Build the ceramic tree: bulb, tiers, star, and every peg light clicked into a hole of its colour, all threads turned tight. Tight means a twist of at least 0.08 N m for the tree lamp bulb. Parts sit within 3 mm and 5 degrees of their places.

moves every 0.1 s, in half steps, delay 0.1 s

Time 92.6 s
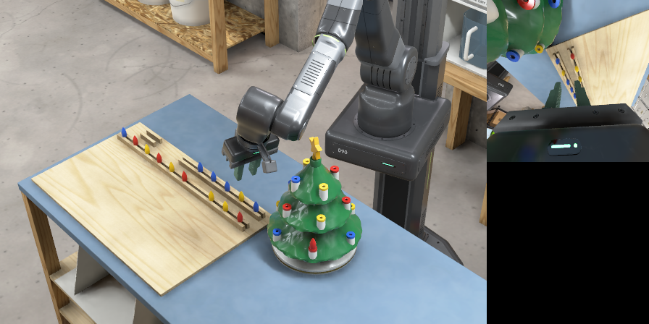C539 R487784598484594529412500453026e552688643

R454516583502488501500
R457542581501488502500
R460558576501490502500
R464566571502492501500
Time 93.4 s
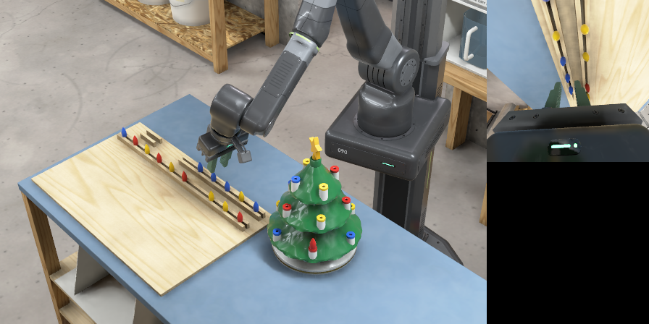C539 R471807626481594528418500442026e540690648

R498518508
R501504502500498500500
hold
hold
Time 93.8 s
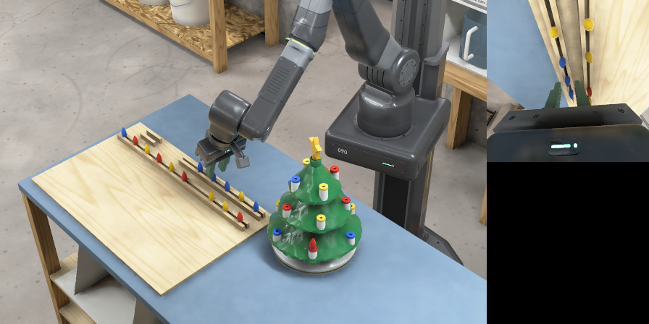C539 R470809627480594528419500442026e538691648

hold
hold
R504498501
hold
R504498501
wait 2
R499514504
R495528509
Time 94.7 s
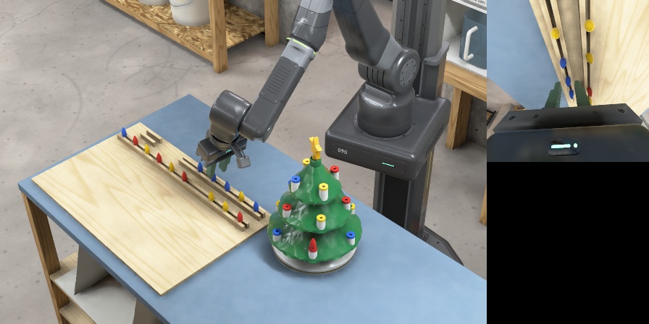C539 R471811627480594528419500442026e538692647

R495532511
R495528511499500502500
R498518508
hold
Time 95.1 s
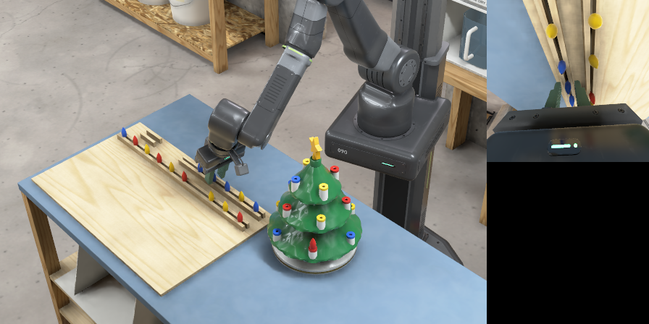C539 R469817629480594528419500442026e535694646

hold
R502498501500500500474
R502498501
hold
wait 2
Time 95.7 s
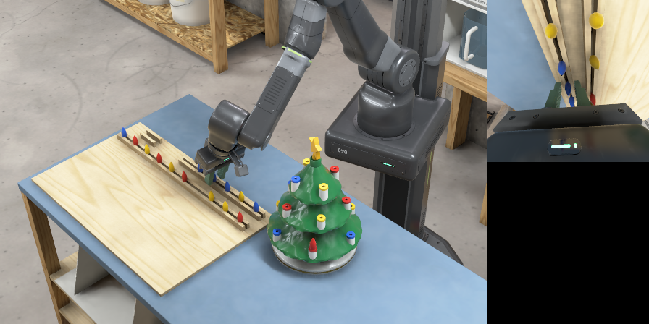C539 R469817629480594528419500442013e534694645

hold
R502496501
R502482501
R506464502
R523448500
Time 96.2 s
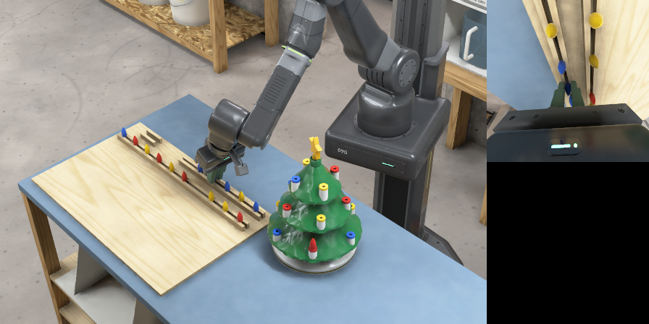C539 R469814629480594528419500442012e536693647

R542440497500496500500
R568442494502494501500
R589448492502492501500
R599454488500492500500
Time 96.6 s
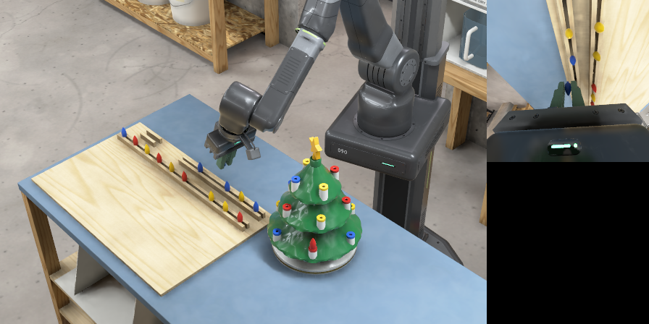C539 R481802628479594527421500439012e550684654

R601460488500492500500
R602464485501492498500
R603466481499492498500
R602468476499492498500
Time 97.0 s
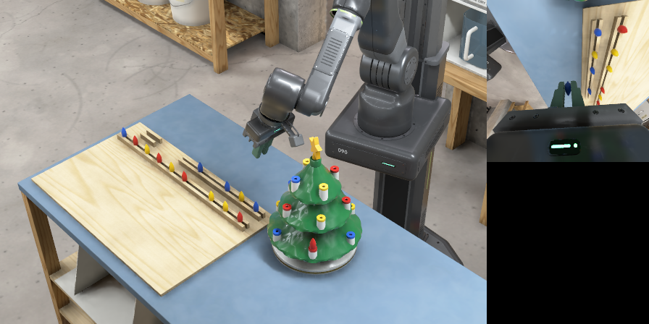C539 R503793625477594526425500434012e565677662

R601470472501492498500
R599472463500492500500
R597472456500492500500
R593474449501494498500
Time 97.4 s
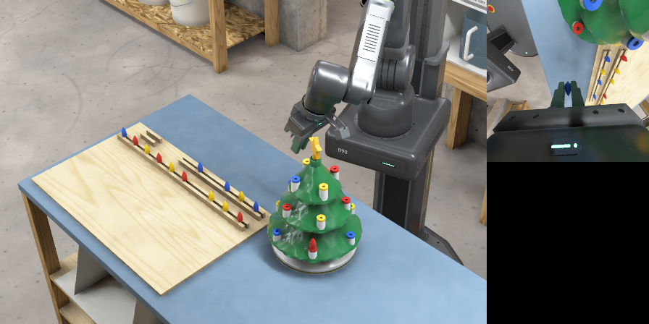C539 R525787618474594524429499429012e575675667

R587478439499494498500
R580482429499492498500
R572488420501492498500
R560494411500494500500
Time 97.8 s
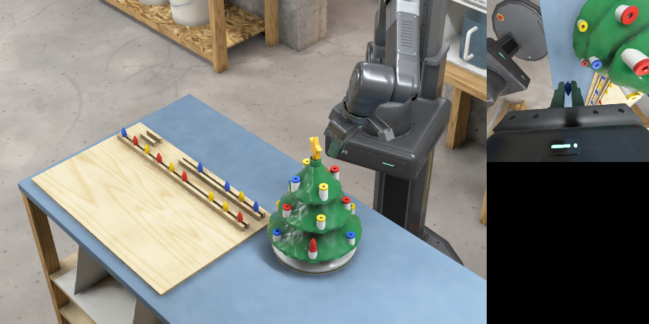C539 R544782604474594523434500425012e580676662

R548502401500494500500
R533510397501494498500
R518518397499494498500
R503528399498494499500
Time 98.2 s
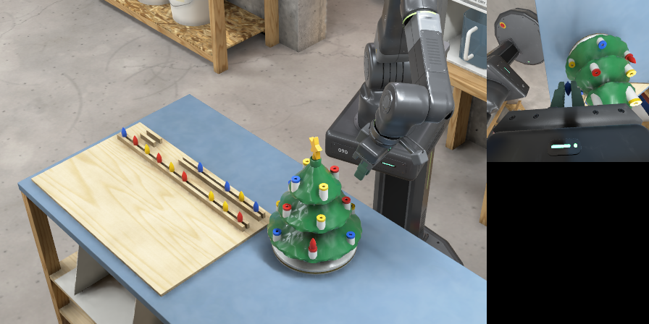C539 R553783582473594522437501422012e583683644

R491538406498494501500
R479546428498496499500
R471548457498496499500
R470540490
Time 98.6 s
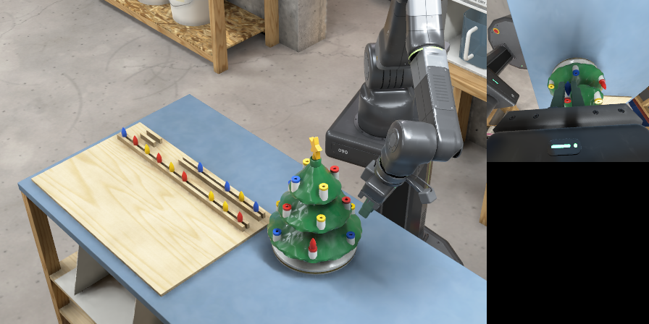C539 R551792563473594521440501420012e582693629

R475528510
R487512511
R495504505
hold
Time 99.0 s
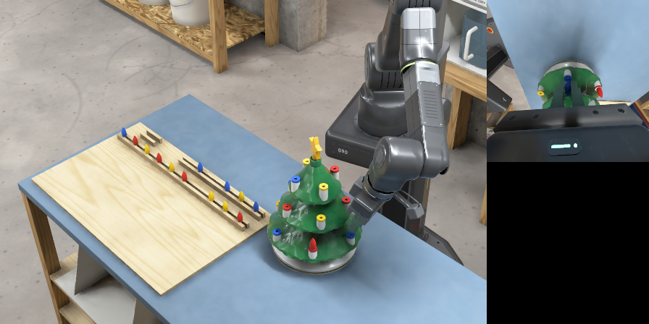C539 R547798563472594520441500419012e580693627

hold
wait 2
R499498504
R498498506
hold
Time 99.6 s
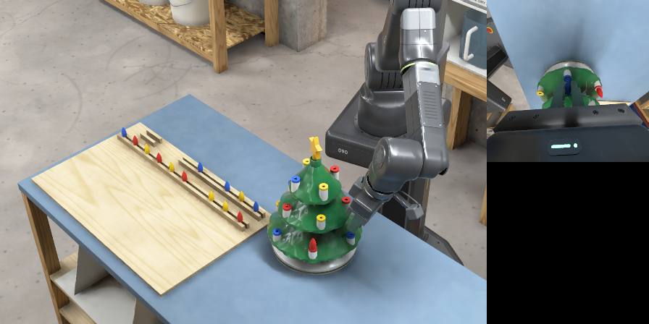C539 R546798563472594520441500419012e580693627

hold
hold
R497506503
R495514505
R495516505
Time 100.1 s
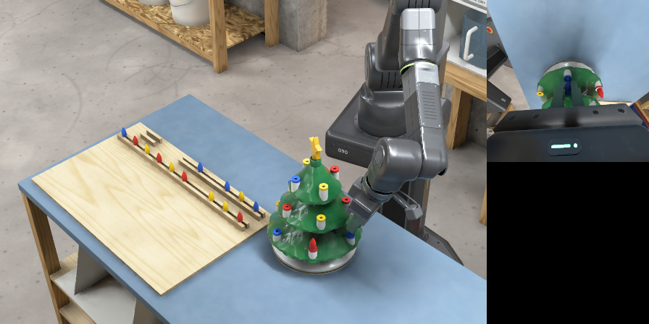C539 R546799564472594520441500419012e580694627

R497514503
R499512504
R499512504
R497514503
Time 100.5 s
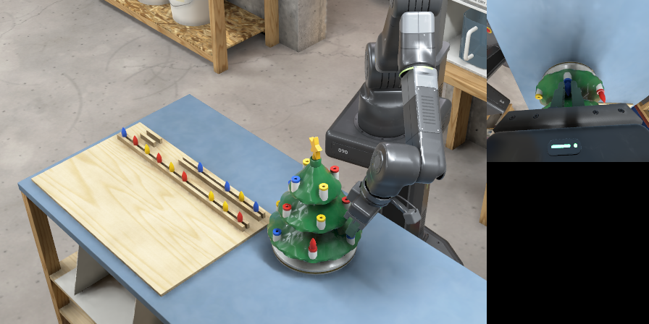C539 R546802564472594520441500419012e580695626

R496514505
R496510505
hold
hold
R497504503
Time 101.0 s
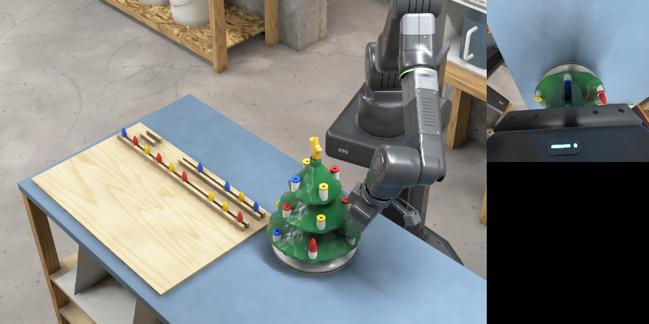C539 R546803564472594520441499419012e580695625

R499500502501500498514
R499498502
hold
R499498502
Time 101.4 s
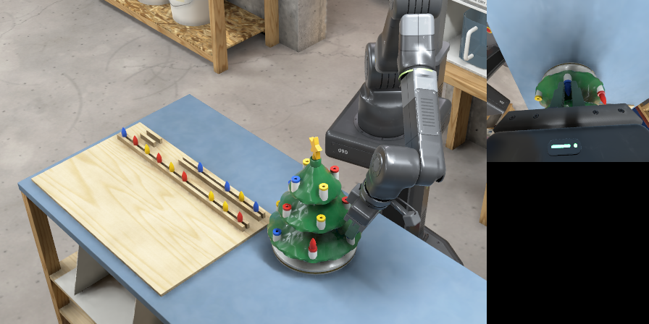C539 R545803564473594521441500419026e579695625

R501496502
R509484498
R514470494
R521452500500498500500
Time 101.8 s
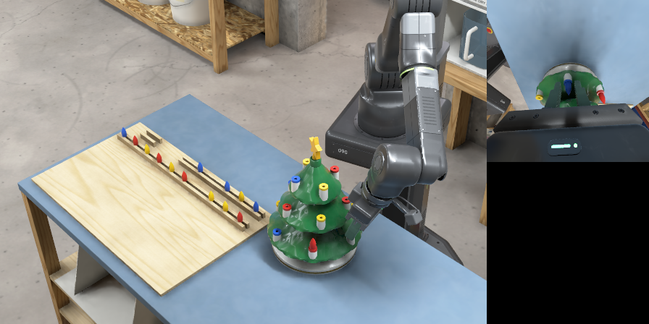C539 R547800563472594520441500419026e580694626

R524442517500494500500
R518440548500488500500
R506444576500482500500
R495452594500480500500
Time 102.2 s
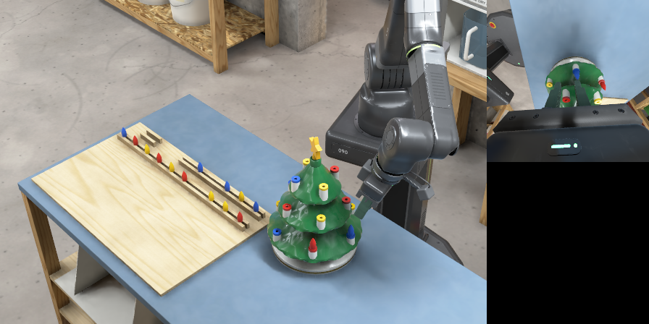C539 R551787572471594518448500414026e582685640

R485462600500480500500
R473474598500478500500
R461484597500480500500
R446496591500482500500
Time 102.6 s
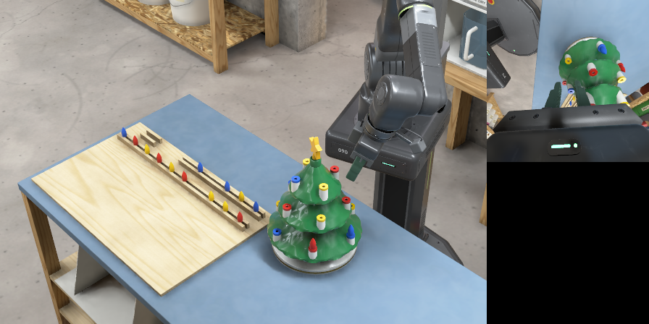C539 R545781593468594512463499407026e581676661

R434506581502482501500
R423516568502484501500
R414524555500486500500
R406528540500486500500
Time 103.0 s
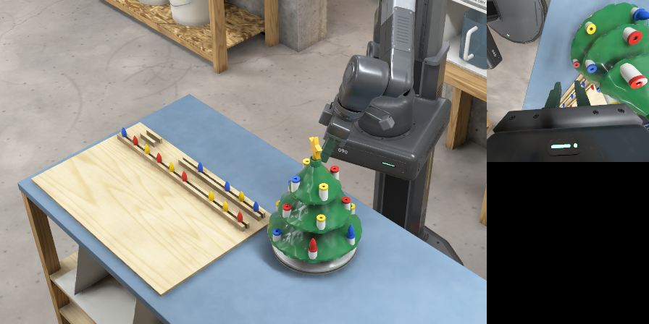C539 R529784609467594508475500403026e577674671

R403530529502488501500
R399532520501490502500
R397532511499490502500
R397532505500492500500
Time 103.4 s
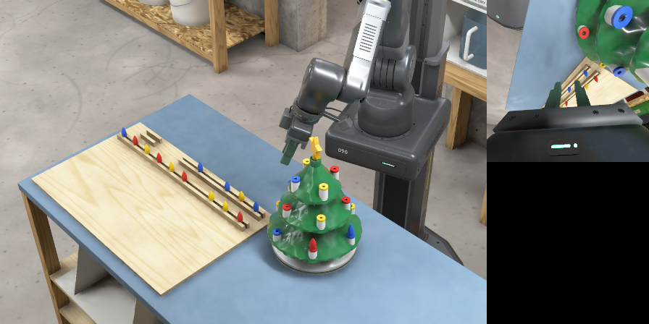C539 R507791614467594506483500401026e568676665

R397532498500492500500
R398536495499492502500
R399538491499494502500
R407542491499494502500
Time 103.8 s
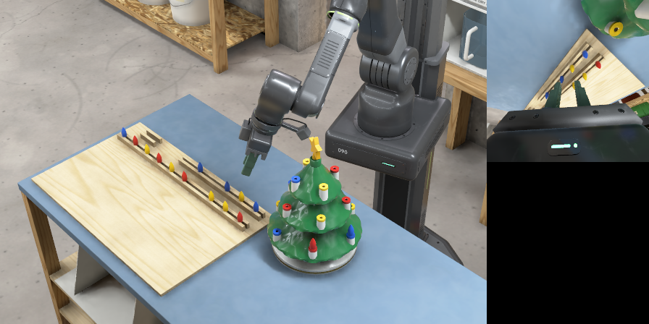C539 R484799613467594504489500401026e554682655

R421546493
R447542496499498502500
R474534497
R492518500
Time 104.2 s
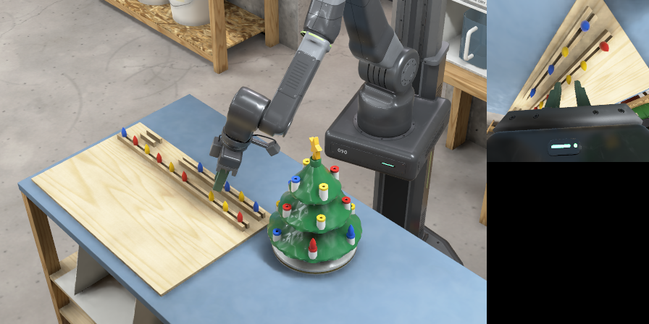C539 R471809612466594503491500400026e544688649

hold
hold
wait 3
R502498499
hold
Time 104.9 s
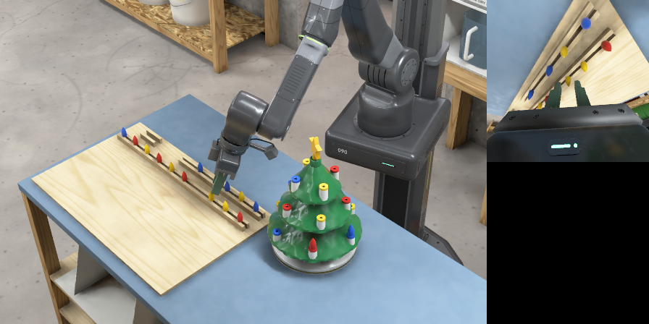C539 R471809612466594503491500400026e543689648

hold
hold
R498514501
R493528502
R491534504
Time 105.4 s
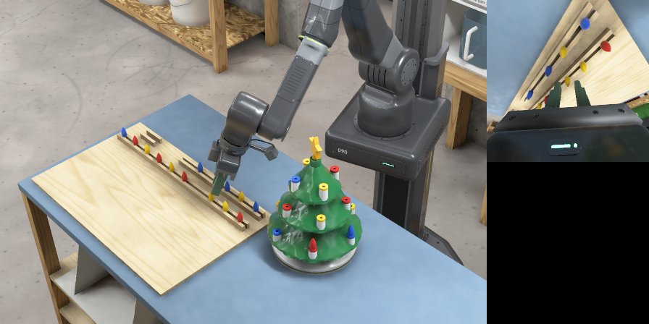C539 R471812612466594503491500400026e541691646

R491530504
R497518503
hold
hold
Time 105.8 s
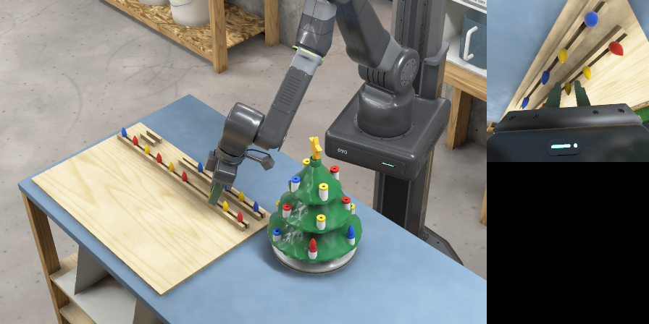C539 R469817612466594503491500400026e539693644

R502496501500500500474
hold
hold
hold
